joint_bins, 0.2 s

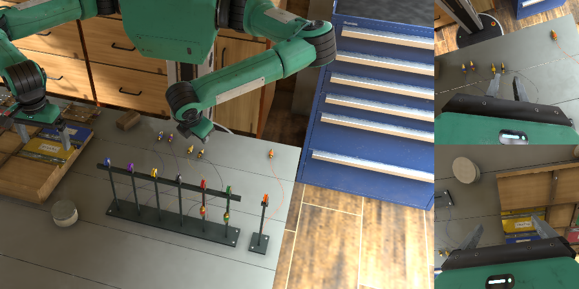R joints 93 33 -84 83 -88 98 -130, 668 -184 139, 0 0 -100, 0 -100 0, 110. L joints 109 37 -111 96 -58 97 24, 527 207 120, -42 8 -90, 47 87 -14, 30. Torso joints 517. Camera 1404 437 957, -71 -14 -69, -22 98 2

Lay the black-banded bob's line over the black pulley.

128 128 128 128 128 128 128 255 123 125 117 135 131 117 168 69 127
